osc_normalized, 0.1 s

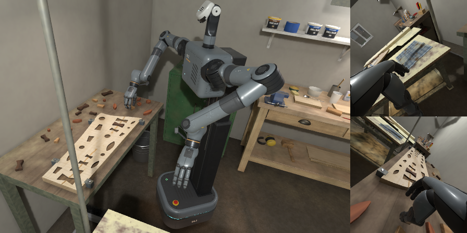R 415 -292 910, 0 1 -100, 67 74 1, 44, tips 17 17 123, 26 77 124, 6 77 124, -13 40 66. L 322 456 984, 0 0 -100, -60 -80 0, 96, tips 17 13 122, 29 -106 123, 6 -107 125, -18 -107 121. Base. Camera 645 1065 1725, -33 -77 -54, -94 33 11

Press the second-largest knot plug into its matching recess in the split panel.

[-0.078, -0.114, -0.002, -0.006, -0.001, -0.030, 0.08, 0.000, 0.000, 0.000, 0.000, 0.000, 0.000, 0.000, 0.000, 0.000, 0.000, 0.000, 0.000, 0.000, 0.000, 0.000, 0.000, 0.000, 0.000, -1.00, 0.000, 0.000, 0.000, 0.000, 0.000, 0.000, 0.000, 0.000, 0.000, 0.000, 0.000, 0.000, 0.000, 0.000, 0.000]
